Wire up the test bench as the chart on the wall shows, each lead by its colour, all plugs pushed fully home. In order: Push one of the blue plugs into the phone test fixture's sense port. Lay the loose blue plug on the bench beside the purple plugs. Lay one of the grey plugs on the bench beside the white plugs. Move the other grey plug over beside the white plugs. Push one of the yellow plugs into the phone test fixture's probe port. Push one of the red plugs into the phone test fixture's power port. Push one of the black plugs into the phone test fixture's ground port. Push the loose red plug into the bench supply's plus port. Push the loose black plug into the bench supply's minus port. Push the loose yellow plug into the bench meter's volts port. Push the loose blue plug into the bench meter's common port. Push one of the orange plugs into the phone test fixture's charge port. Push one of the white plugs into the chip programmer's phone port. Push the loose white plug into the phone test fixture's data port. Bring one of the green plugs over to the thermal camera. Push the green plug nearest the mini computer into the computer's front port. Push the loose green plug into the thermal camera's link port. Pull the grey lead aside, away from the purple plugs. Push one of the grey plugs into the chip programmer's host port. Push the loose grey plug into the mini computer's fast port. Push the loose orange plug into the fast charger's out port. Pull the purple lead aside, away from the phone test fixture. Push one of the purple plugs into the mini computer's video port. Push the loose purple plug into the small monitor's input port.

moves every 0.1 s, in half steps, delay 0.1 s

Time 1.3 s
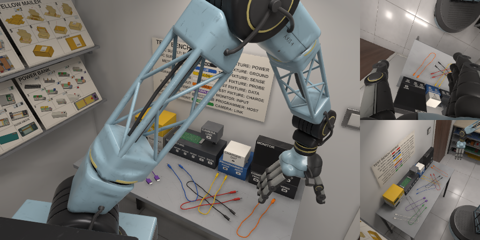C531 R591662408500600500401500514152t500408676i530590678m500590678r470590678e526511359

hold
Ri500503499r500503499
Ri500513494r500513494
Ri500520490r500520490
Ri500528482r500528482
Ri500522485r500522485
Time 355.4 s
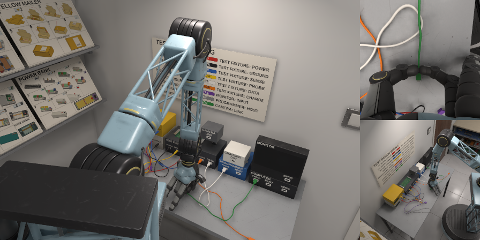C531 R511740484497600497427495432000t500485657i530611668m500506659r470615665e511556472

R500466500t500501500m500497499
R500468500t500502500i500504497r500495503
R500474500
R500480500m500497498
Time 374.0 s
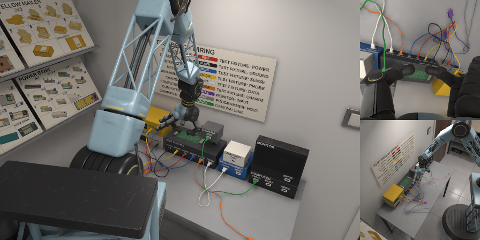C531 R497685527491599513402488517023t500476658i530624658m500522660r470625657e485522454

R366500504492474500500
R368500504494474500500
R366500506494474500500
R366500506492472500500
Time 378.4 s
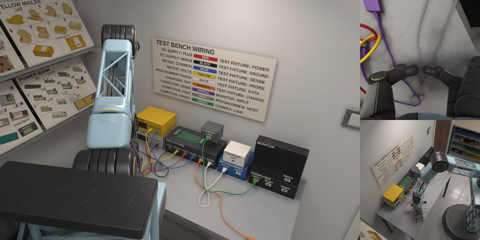C531 R435743528492600498404491475011t500482656i530622660m500517660r470625657e450566488

Rt500494504
hold
Rt500494505
Rt500494505
Rt500496504i500503497m500499500
Rt500502502m500496500
R502504500t500503501m500495500
Rt500503501m500495500
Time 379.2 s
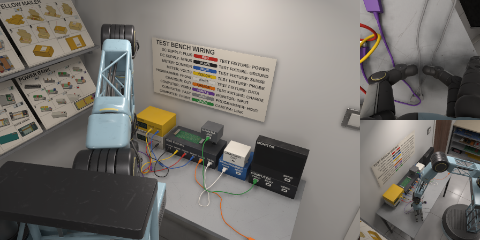C531 R435743528492600498404492475006t500484657i530621661m500513660r470625657e450566488

Rt500503501m500495500
Rt500503501m500495500
Rt500503501m500495500
Rt500503501m500496500
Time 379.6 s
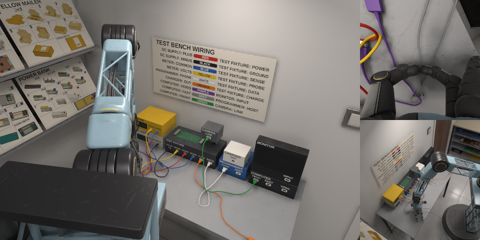C531 R435743528492600498404491475000t500487657i530621661m500508661r470625657e451566488

Rt500503501m500495500
Rt500504500m500494499
R498502498t500500499m500497498
R496488502t500503498i500502498m500494496r500497503
R494468508500498500500t500505497i500498502m500491494r500493506
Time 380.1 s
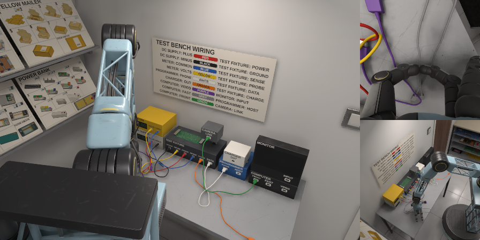C531 R434741528491600498404491475000t500487658i530620661m500508661r470624658e451565487

R489462522500494498500i500494505m500490494r500493506
R485474532500492498500i500493506r500492506e476492495
R481490540500492500500i500492506r500492506e476508501
R481494542500492500500i500494504r500492506e480512503
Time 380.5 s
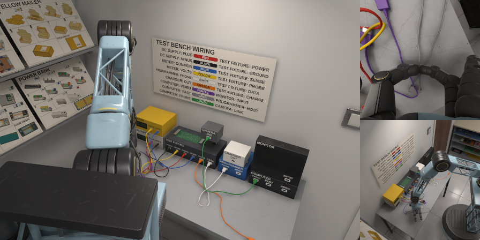C531 R432737534492600498405492470000t500487658i530613667m500507661r470615665e447563486

R485494540500490498500i500495503r500492505e484514504
R483492540500490498500i500496503r500492505
R481496538500492498500i500494503r500492505
R479494539502492500500r500492505
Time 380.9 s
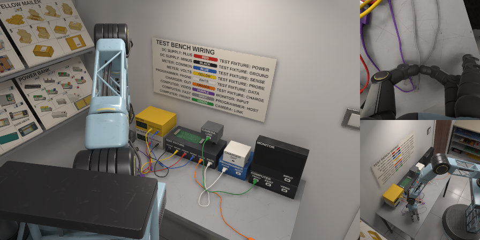C531 R428736542494600497407493464000t500487658i530608670m500507661r470606671e444566487

R479494537502492500500i500499500r500492504
R477494537502492500500r500495502
R477496535500492500500i500508495r500497501
R477496535500492500500r500496502
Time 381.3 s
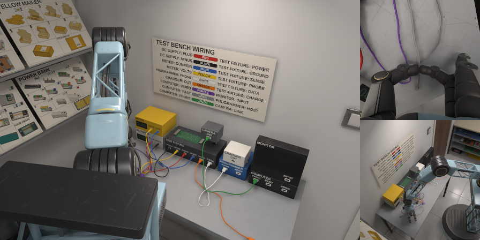C531 R423734551494600497409493458000t500487658i530602674m500507661r470598675e442569488

R481496532500494500500
R483496526502496500500r500497501
R490498516
hold
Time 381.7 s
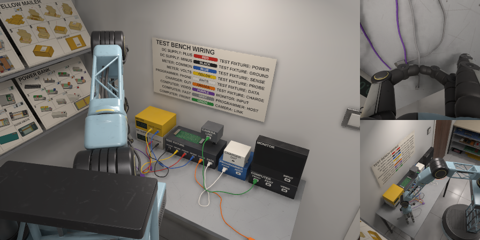C531 R420734555494600497411493456000t500487658i530603673m500507661r470594676e440572489

hold
hold
R500498500
hold
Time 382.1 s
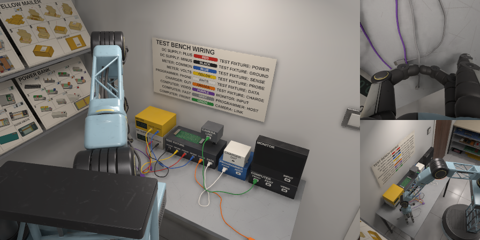C531 R420734555494600497411493456000t500487658i530603673m500507661r470594676e440572489

hold
hold
hold
R500508500498498500500
R500514500
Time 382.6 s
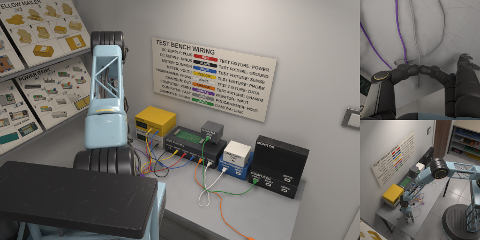C531 R420734555494600497411493456000t500487658i530603673m500507661r470594676e440572489

R500524500500500500500
R500524500
R500522500
R500518500
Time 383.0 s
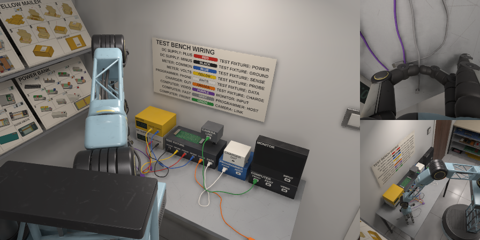C531 R420738555494600497411493455000t500487658i530603673m500507661r470594676e440576490

hold
R500504500
hold
hold
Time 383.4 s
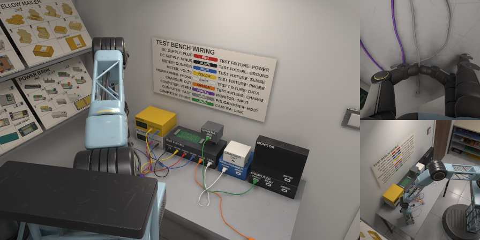C531 R420740555494600497411493456000t500487658i530603673m500507661r470594676e440577491

hold
hold
Ri500506496m500491495r500501500
Rt500500499i500509494m500498497r500511495
Rt500493499i500517487m500508498r500517491
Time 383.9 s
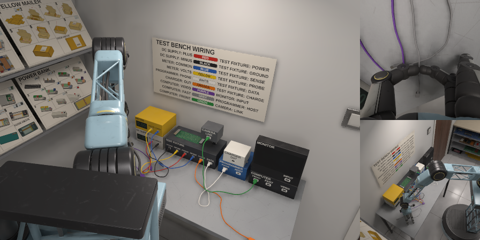C531 R420741555494600497411493456000t500487658i530605672m500508661r470597675e440577491

Rt500489500i500514490m500514499r500522486
Rr500519486
Rr500514489
Ri500505496r500509493
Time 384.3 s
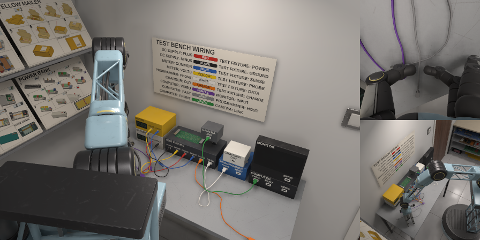C531 R420740555494600497411493456020t500478658i530618663m500521660r470620660e440577491

Ri500505496
Ri500505496
Ri500505496
hold
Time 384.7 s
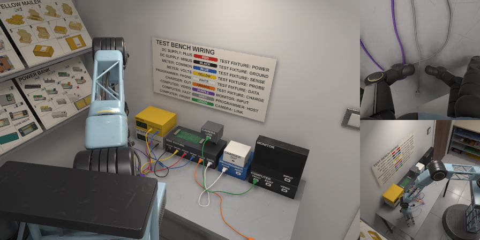C531 R420740555494600497411493456022t500476658i530623659m500522660r470625657e440577491

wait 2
Ri500502498
R500496498
R500492498
R500480500i500503497
R502458500
R502430500e501444480
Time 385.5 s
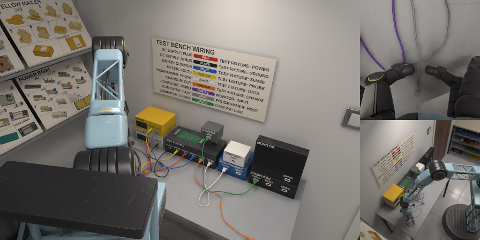C531 R420738555494600497411493455022t500476658i530623659m500522660r470625657e440574490

R500400498e497424470
R498382500e499416464
R498376506e503418462
R491386522e499440470
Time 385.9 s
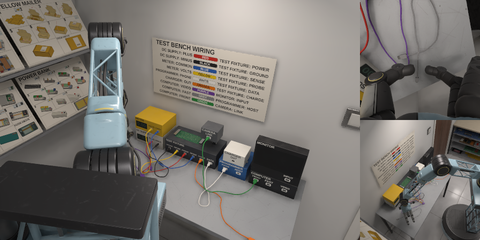C531 R420714555494600498411493455022t500476658i530622659m500522660r470625657e441557483

R472420557498502498500
R456462587498504498500
R451506595500504498500
R462532581
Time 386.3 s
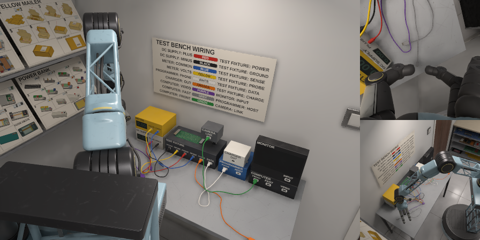C531 R413704570495600497410494457022t500476658i530622659m500522660r470625657e437561484

R479550547502502498500
R489558522
R496560506
R500556502
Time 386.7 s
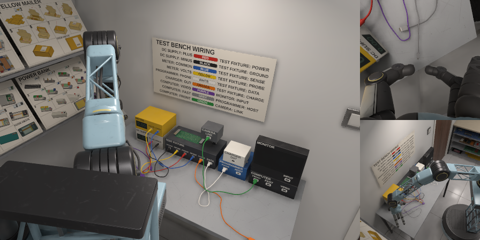C531 R409715577496600497409495458022t500476658i530622659m500522660r470625657e434575489

R502554500
R500552498
R498544500e492532508
R500532500e492524506
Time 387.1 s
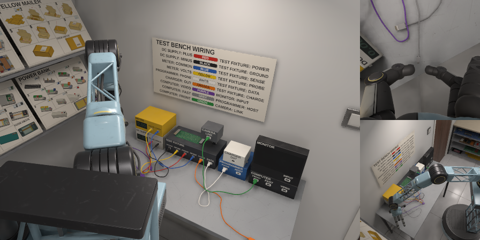C531 R410725576496600498409495458022t500476658i530622659m500522660r470625657e433582491

R500516500
hold
hold
hold
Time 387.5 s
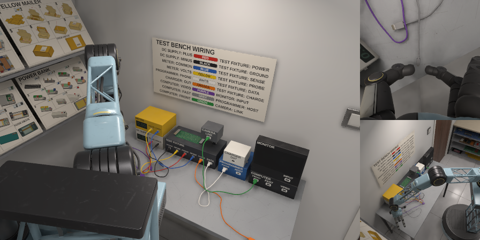C531 R409727577496600498409495458022t500476658i530622659m500522660r470625657e433584491

hold
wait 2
R502524496
R502550492
R504568490
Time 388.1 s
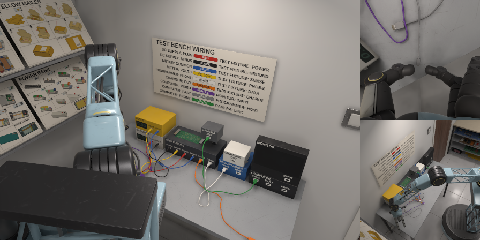C531 R410730576496600498409495458022t500476658i530622659m500522660r470625657e433587492

R502564494
R502548496
R500530498
R500514500
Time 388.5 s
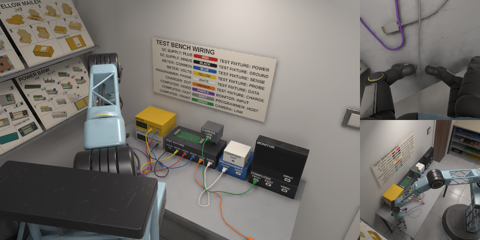C531 R410742575496600498409495458022t500476658i530622659m500522660r470625657e433594493

R500510498
R500506500
hold
hold
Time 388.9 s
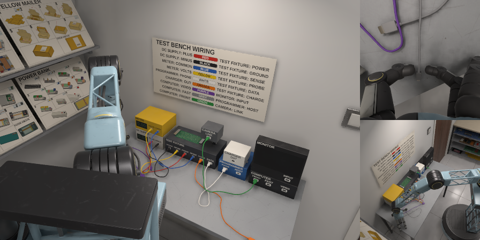C531 R410743575496600498409495458022t500477657i530622659m500522660r470625657e433595493

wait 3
Rt500499502
hold
hold
R498504500t500502501i500502498m500496500
R498504502498500502500t500504501m500495500
Rt500504500m500495500
Rt500504500m500495500
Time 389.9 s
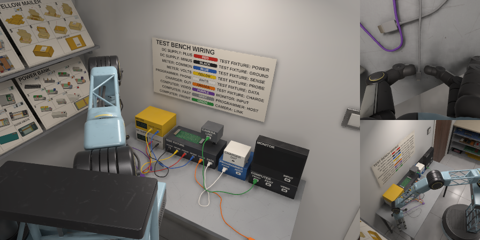C531 R410743575495600498409495458014t500480657i530622660m500517660r470625657e433596494

Rm500495500
Rt500503501m500495500
Rt500503501m500495500
Rt500503501m500495500
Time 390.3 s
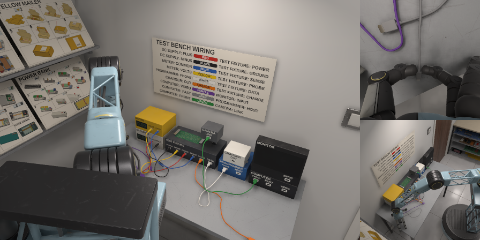C531 R410743575495600498409495458005t500483657i530621660m500511660r470625657e433596494

Rt500504501m500495500
hold
Rt500504500
Rt500499500m500498499
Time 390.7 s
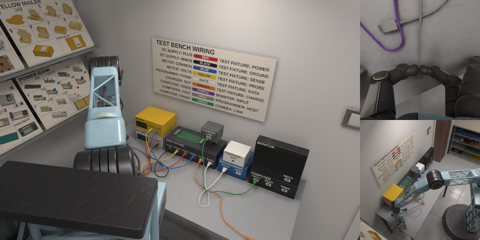C531 R410743575495600498409495458000t500486658i530621660m500508661r470625657e433596494

Rt500502499i500501499m500495497r500498502
Ri500498501m500494497r500495505
R498496498i500497503r500493506
R498488498i500497502r500493506
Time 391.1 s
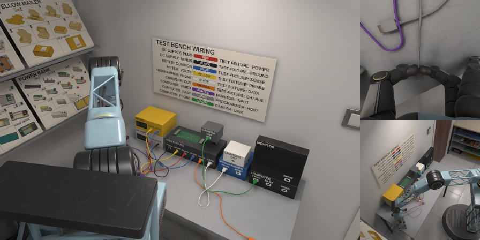C531 R410743575495600497409495458000t500485658i530617664m500507660r470620661e433596494

R498476500t500503499i500499501r500494504
R500468500i500498502m500494497r500495504
R500464500t500504498i500494504m500493496r500495504
R500466500t500505498i500495504m500492496r500492505
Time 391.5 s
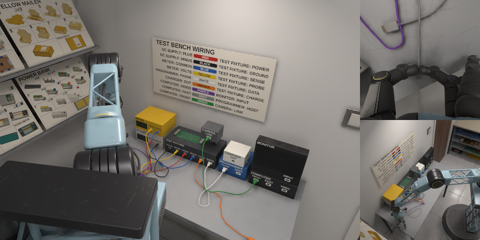C531 R410738575495600498409494458000t500486658i530614666m500506660r470615665e434591493

R500474500i500494504m500492495r500494504
R500480500i500493504r500495503
Ri500496503r500493504
Ri500495503
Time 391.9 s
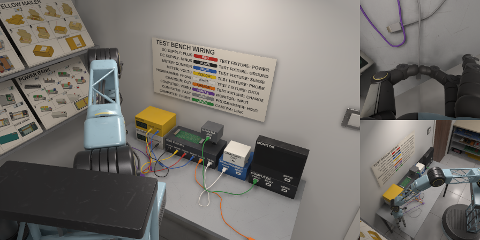C531 R410733575495600498409494458000t500486658i530607671m500506660r470607670e434587492

Ri500495503r500494504
Ri500499501r500495503
Ri500499501
Ri500499500r500499500
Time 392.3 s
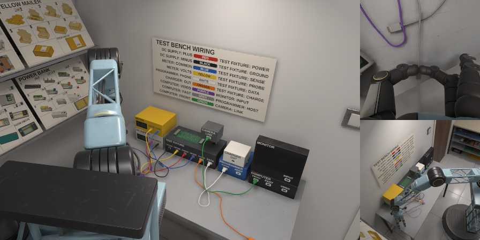C531 R410733575495600497409494458000t500486658i530604673m500506660r470599675e434587492

Rt500506497i500503498m500490494
Rt500509494i500505496m500485490
Rt500510494i500502498m500484489
Rm500483489
Rt500511494i500496502r500499500
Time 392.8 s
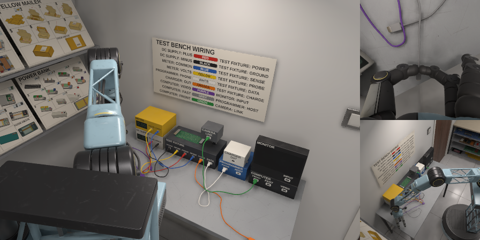C531 R410733575495600497409494458000t500486658i530606671m500506660r470600674e434588492

Ri500495503m500482488
Rt500512493i500494503m500481487r500499500
Ri500508495r500508496
Ri500512493r500512493
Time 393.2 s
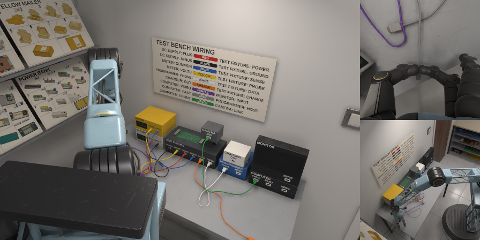C531 R410733575495600497409494458000t500486658i530602673m500506661r470600674e434588492

Ri500512492r500512493
Ri500512492r500512492
Ri500511491r500511492
Ri500511491r500511491
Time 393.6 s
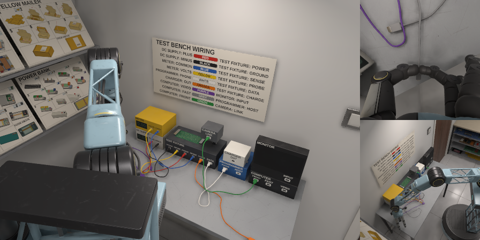C531 R410733575495600497409494458000t500486658i530620661m500506661r470616664e434588492

Ri500504496r500510491
hold
hold
hold
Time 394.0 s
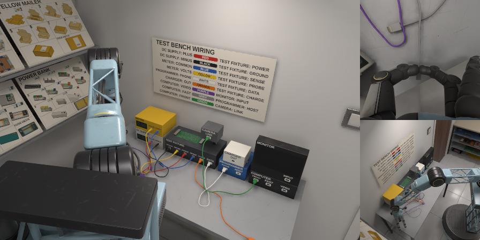C531 R410733575495600497409494458000t500486658i530620661m500506661r470625656e434588492

R506466496502506500500e494464490
R512430490504514502500
R514392486508520502500
R519378480508522502500
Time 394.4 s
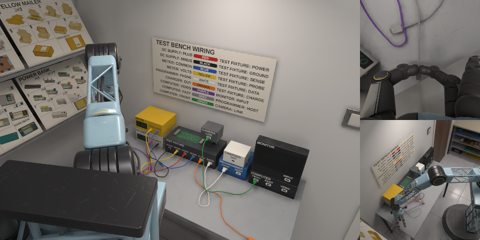C531 R412721574494600501406495466000t500487658i530620662m500506661r470626655e434575489

R518368482508524502500
R521364481506524502500e505382444
R523362479506526502500e502388438
R525362477506526500500e500394432
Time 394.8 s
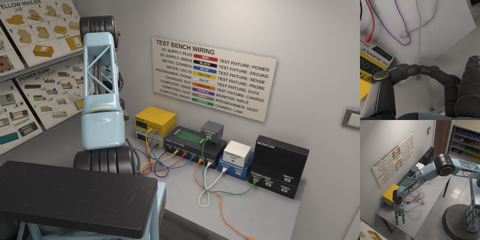C531 R416694570493599508402495482000t500487658i530620662m500506661r470626655e436550477

R525364475504526500500e500400430
R527364475504528500500e500406428
R527364475504528500500e500412424
R527364475504528500500e498420422
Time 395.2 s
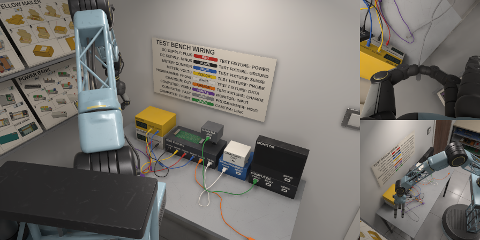C531 R420670566494599513400494499000t500487658i530620662m500506661r470626655e436529462

R527364479504528498500
R524364483504530498500
R522364487502534498500
R520362491500538500500
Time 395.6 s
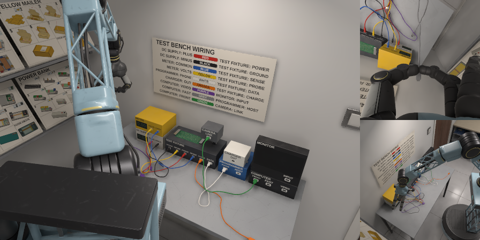C531 R425642562498598518402494519000t500487658i530619662m500506660r470626655e436516447

R516370496498534500500
R512382498498528500500e491478464
R508398500498520498500
R504410500498514498500
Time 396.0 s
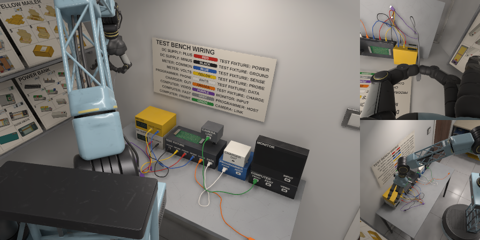C531 R429614561502598519409494542000t500487658i530619662m500506660r470626655e435510438

R504422500498510498500
R506428500498510500500
R502438498500508500500
R502450498
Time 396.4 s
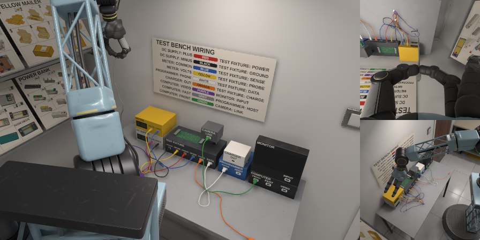C531 R429599560503598518413494548000t500487658i530619662m500506660r470626655e436508435

R500472498500502500500
R502488502
hold
hold
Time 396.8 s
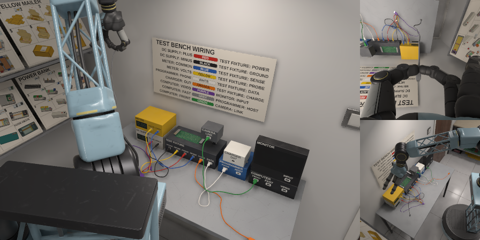C531 R430596561504598518413494549000t500487658i530619662m500506660r470626655e437507434

hold
hold
hold
hold
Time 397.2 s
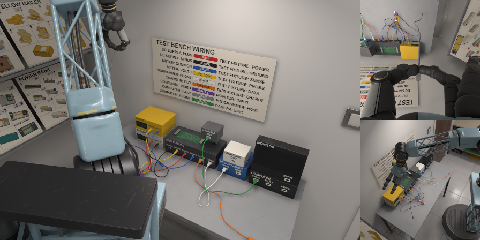C531 R430596560504598518413494549000t500487658i530619662m500506660r470626655e437507434

hold
hold
hold
hold
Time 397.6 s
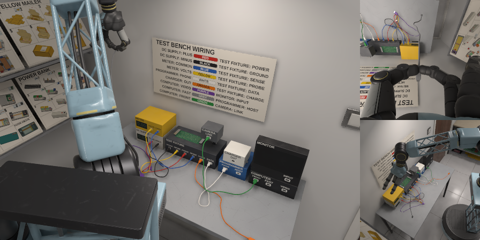C531 R430596560504598518413494549000t500487658i530619662m500506660r470626655e437507434

hold
hold
hold
hold
